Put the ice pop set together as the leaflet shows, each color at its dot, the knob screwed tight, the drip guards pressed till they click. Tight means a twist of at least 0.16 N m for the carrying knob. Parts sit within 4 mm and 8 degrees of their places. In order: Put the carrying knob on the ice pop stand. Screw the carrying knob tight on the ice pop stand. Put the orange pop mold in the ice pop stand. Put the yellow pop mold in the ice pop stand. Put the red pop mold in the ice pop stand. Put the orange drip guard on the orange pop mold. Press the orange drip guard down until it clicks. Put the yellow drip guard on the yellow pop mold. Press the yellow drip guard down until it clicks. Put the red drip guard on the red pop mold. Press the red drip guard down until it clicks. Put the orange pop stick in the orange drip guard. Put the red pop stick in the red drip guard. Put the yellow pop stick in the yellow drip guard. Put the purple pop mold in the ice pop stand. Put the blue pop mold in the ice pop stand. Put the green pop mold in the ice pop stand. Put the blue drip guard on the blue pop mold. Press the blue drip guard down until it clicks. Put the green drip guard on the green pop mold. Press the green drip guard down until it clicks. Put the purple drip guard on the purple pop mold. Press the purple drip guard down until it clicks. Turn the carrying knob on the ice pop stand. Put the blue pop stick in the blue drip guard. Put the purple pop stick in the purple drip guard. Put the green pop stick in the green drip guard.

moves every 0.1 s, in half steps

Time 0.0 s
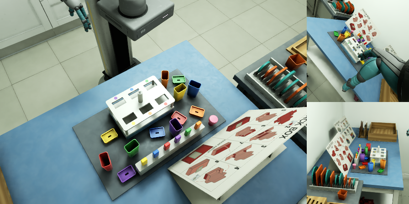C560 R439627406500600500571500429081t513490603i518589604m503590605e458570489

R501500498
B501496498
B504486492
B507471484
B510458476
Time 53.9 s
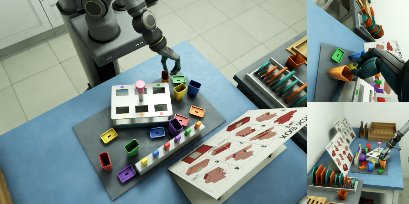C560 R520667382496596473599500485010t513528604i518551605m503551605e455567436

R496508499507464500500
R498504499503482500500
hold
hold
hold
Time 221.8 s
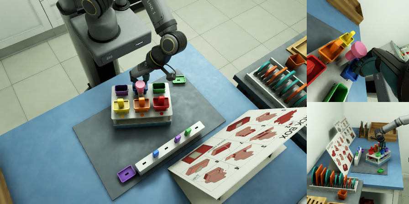C560 R493660360501600499400501494000t512535604i518540605m503541605e479577422

Rt502514495i499493497m500497498
hold
Ri499493497
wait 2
R494508501
R494492501
R496472502t502504499i500502500m500505501
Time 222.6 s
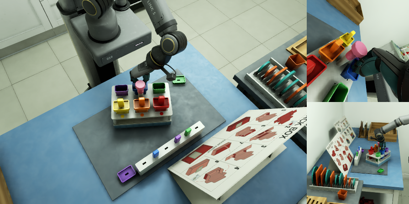C560 R493660360501600500400501494000t511536604i518539604m503540604e479577422

R502450504502496501500t502487501i501517502m500515502
R519442514500482500500t502476501i501526502m499526502
R538452526500468500500t501476500i501524500m501520500
R557478537500450500500t500483500i499518499m501515499
R567502544500438500500m501507499
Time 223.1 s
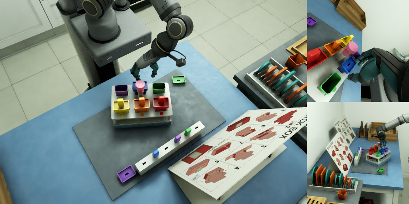C560 R499651365500600500403500475042t512512605i518566606m504566605e475574426

R570522547500430500500i499504499
R570532550500428500500
R570538550500428500500
R572538548500428500500
R570540547500426500500
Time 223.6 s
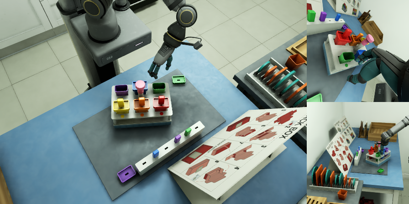C560 R513658374500600500427500432046t512510605i518569605m504568605e474573432

R570542547500426500500
R567544547500426500500
R564548545500428500500
R561556542501426498500
R555564536501428498500
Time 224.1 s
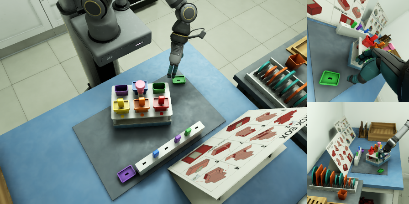C560 R527668383500600500470500405046t512510605i518569605m504568605e475573435

R548572533501430498500
R538576526500434500500
R524572518500450500500
R513562512501468498500
R505542506
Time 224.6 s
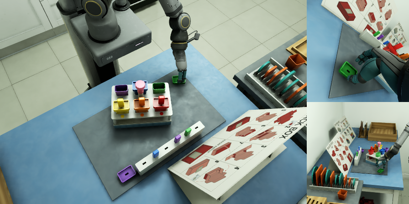C560 R533682388500600499506500400046t512510605i518569605m504568605e481576435

hold
R498508499500498500500
hold
hold
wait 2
R500506497
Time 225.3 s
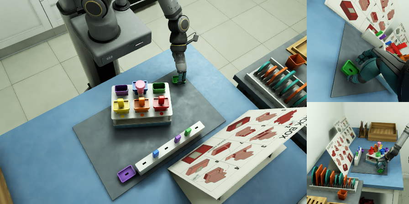C560 R533683388500600500508500400046t512510605i518569605m504568605e482577435

R498514496
R498520496
R498522496
R498518499
hold
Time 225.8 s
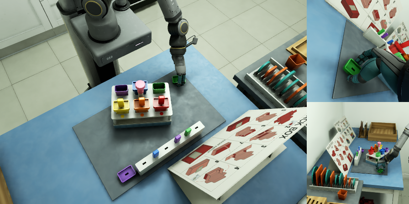C560 R533687388500600500508500400046t512510605i518569605m504568605e485578435

hold
R498502499
hold
Rt500506500i500495500m500495500
hold
Rt500506500i500495500m500495500
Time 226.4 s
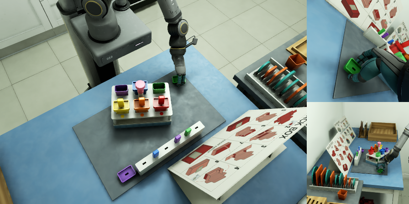C560 R533688388500600500508500400038t513514605i518565605m504564605e486579435

Rt500505500i500495500m500495500
Rt500499500m500495500
Rt500502500i500499500m500499500
Rt501509498i500497499m500499499
Rt501516497i500494499m500498499
Rt501516497i500492499m500496499
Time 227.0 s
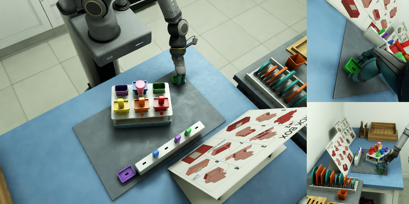C560 R533688388500600500508500400035t513516605i518563605m504563605e486579435

Rt501515497i499490499m500494499
Ri499489498m500493498
hold
Ri500490498
hold
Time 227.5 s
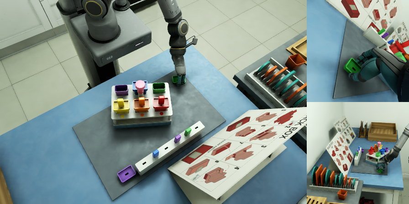C560 R533688388500600500508500400033t513517604i517562605m503562605e486579435

R500496497
R498478496
R495454494
R484424481496500502500
R471402469492500504500
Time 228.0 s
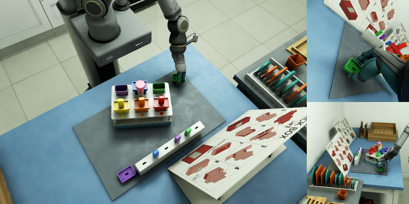C560 R532682387500600499508499400033t513517604i518562605m503562605e481576435

R457390451489502504500
R444390438488502506500
R435394427487502508500
R432398424487500508500
R433408426487500508500
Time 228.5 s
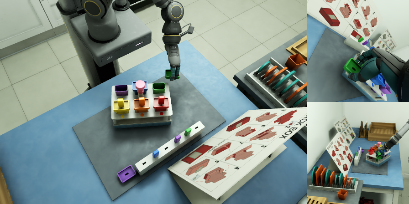C560 R522660375496600491507491401033t513517604i518562605m503562605e464569436

R438420432488500506500
R445448440491502506500
R455476449492502504500
R469506465
R481526479
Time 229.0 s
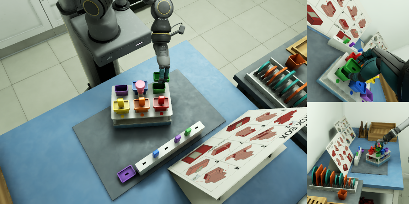C560 R511651363492599485507485401033t513517604i518562605m503562605e456567436

R491526488
hold
hold
Rt500515497
hold
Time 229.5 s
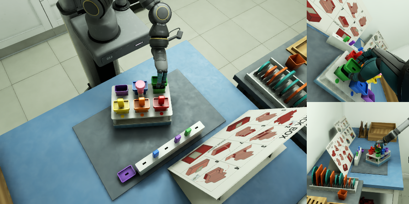C560 R510654362492598484507485401033t513517604i518562605m503562605e458568435

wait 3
R501500498
hold
hold
R500500497
hold
hold
R498508499
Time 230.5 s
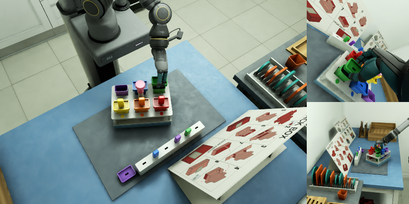C560 R510654362492598484507485401033t512517604i518562605m503562605e458568435

R497516498498500499500
R497520498
R497520498
R498516499
R500512500
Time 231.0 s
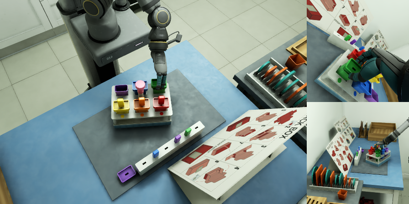C560 R510658362493598483507484402033t512517604i518562605m503562605e460568435

R503508502503500500500
R505506504508500496500
R503506500520500490500
R498506493531500485500
R496504489528500486500
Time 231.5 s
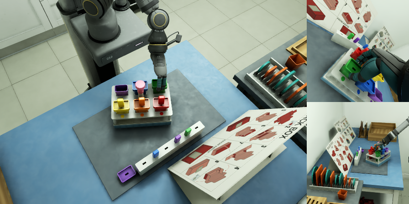C560 R510660362497600495506495400033t512517604i518562605m503563605e460568434

R496504489
R498502493
hold
hold
hold
Rt500508499i500495499m500497500
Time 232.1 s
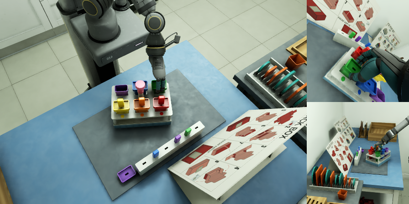C560 R510660361500600500507499400033t512517604i518562605m503563605e460568433

Rt499500500i500499500m500499500
Rt500499500i500501500m500501500
Rt500499500i500502500m500502500
Rt500499500i500503500m500503500
Rt500498500i500503500m500503500
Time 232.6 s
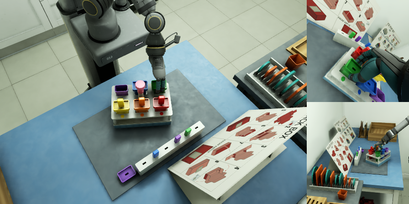C560 R510660362500600499507499400038t512514605i518565605m503565605e460568433

Rt500496500i500504500m500503500
Ri500502500
Rt501498500
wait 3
R498492499
R498478499
R498470499t500506500i500495500m500495500
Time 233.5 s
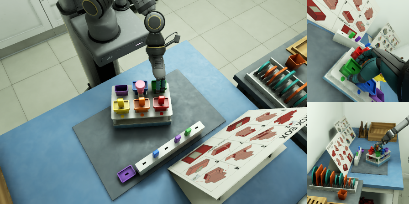C560 R510659362500600499506499400044t513511605i518567605m503568605e459568434

R500476500
Ri500495500m500495500
Rt500505500i500495500m500495500
R500498497t500505500i500495500m500495500
Ri500495500m500495500
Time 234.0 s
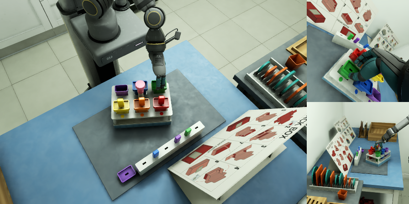C560 R510656362500600500507499400029t513518605i518560605m503560605e458568434

Rt500505500i500495500m500495500
Rt500505500i500495500m500495500
Rt500505500i500495500m500495500
Rt500505500i500494500m500495500
Rt500505500i500494500m500495500
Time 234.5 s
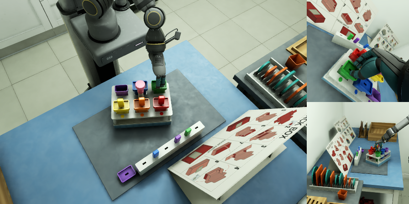C560 R510656362500600500506499400015t513525605i518553606m503553605e458568434

Rt500506500i500494500m500495500
Rt500506500i500494500m500494500
Rt500506500i500494500m500494500
Rt500506500i500494500m500494500
Rt500503499i500497499m500499499
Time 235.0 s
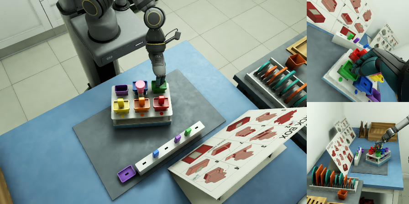C560 R510656362500600500507499400000t513533605i518544606m503545606e458568434

Rt500507498i499494498m500497499
Rt500511496i499493497m500496498
R500500500t500506498i500497499m500497500
hold
hold
hold
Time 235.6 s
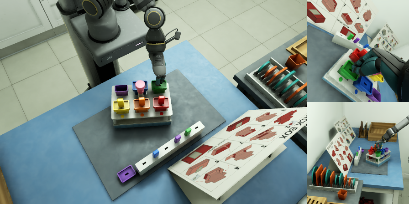C560 R510656362500600499507499400000t512534605i518541605m503542605e458568434

Rt501505499
Ri500499500
R500500500t501504499
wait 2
R500498500502500501500t501504499
hold
Rt501505499i499497499
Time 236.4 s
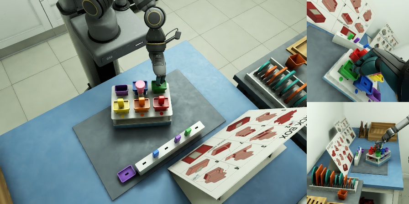C560 R510656362500600500506500400000t512535605i518542606m503542605e458568434

R498506499t501504499
R498518499
R498526499i499498499
R500526500
R500524500t501503499i500499500
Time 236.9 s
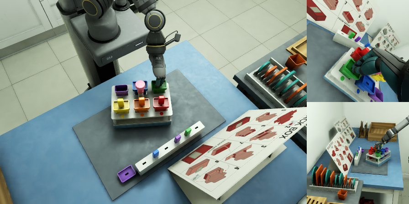C560 R510659362500600500507500400000t512535605i517542605m503542605e459568434

R500520500t501503499
R498522499t501504498i501499499
R498524499t501507497i500496498m500498499
R500524497t502511496i499494497m500497498
Rt503516495i498491496m500496498
